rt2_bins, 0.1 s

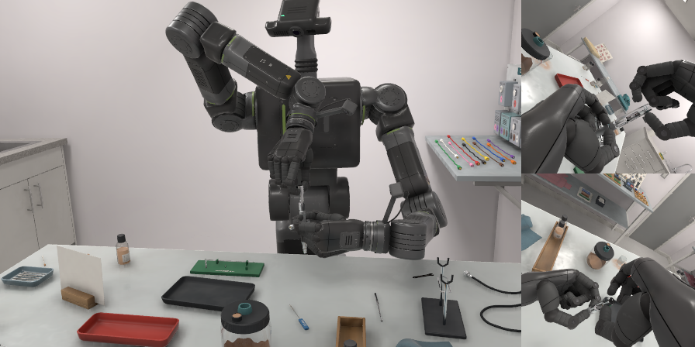R 442 -42 221, 8 3 -100, 90 -43 6, 8, tips 18 31 107, 18 63 108, 6 44 74, -10 40 66, -22 39 60. L 436 -44 172, -67 -73 11, -74 67 2, 0, tips 18 -35 106, 19 -55 108, 7 -45 63, -10 -43 56, -22 -42 51. Base. Camera 1378 -68 502, -97 -5 -24, -4 100 -4

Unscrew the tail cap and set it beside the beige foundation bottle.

0 128 128 128 128 128 128 235 128 128 128 128 128 128 128 128 128 128 128 128 128 128 128 128 128 128 128 128 128 255 128 128 128 128 128 128 128 128 128 128 128 128 128 128 128 128 128 128
